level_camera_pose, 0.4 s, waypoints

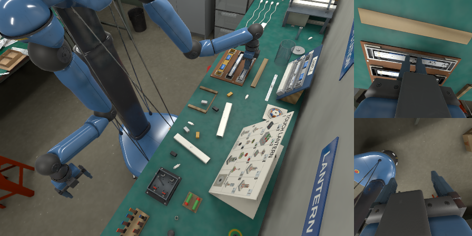R -524 840 240, -2 100 -5, -61 -5 -79, 94. L 309 877 908, 0 100 1, -50 0 -87, 18. Base. Camera 908, -10 83 55, 99 12 0
R369710310498600495439495421094 L577719477500600501450500413018 B500500500

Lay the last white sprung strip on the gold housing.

L582712471500600500450500414018
